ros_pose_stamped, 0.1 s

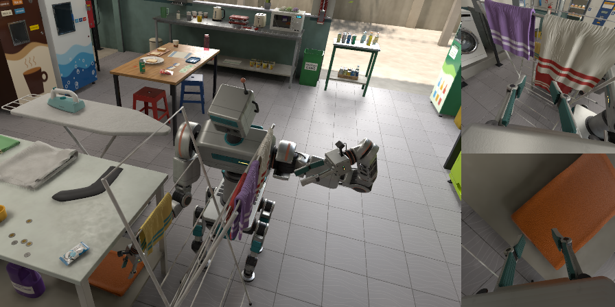R 577 -465 332, 14 -32 -94, -51 -84 21, 67. L 527 368 1187, 42 -81 -41, -90 -43 -7, 60. Camera 1616 352 1922, -82 -21 -53, -29 96 7
right_pose: {position: {x: 0.5771, y: -0.4647, z: 0.3317}, orientation: {x: 0.952, y: -0.251, z: 0.108, w: 0.140}}
right_gripper: {position: 0.0671}
left_pose: {position: {x: 0.5271, y: 0.3681, z: 1.1865}, orientation: {x: 0.699, y: -0.465, z: 0.474, w: 0.265}}
left_gripper: {position: 0.0604}

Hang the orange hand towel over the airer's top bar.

right_pose: {position: {x: 0.5636, y: -0.4536, z: 0.2997}, orientation: {x: 0.938, y: -0.271, z: 0.138, w: 0.168}}
left_pose: {position: {x: 0.5271, y: 0.3682, z: 1.1863}, orientation: {x: 0.699, y: -0.465, z: 0.474, w: 0.264}}
